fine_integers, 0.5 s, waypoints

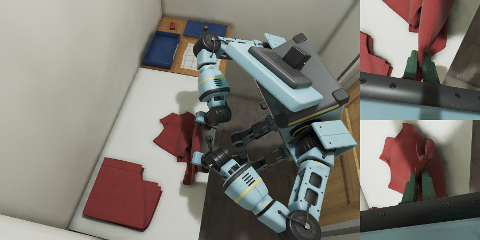R 449 -17 130, 24 -37 -90, -89 30 -36, 9. L 512 171 133, 26 -34 -90, -88 30 -37, 12. Base. Camera 652 502 1059, -10 -51 -85, -98 19 0
44918,-1697,12951,17150,-25213,7076,947,51166,17146,13303,-17081,25142,-6901,1167,0,0,0

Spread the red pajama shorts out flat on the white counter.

42278,-699,9202,17146,-25231,7139,537,49383,17844,9455,-16263,25199,-7688,638,-9,-4,1
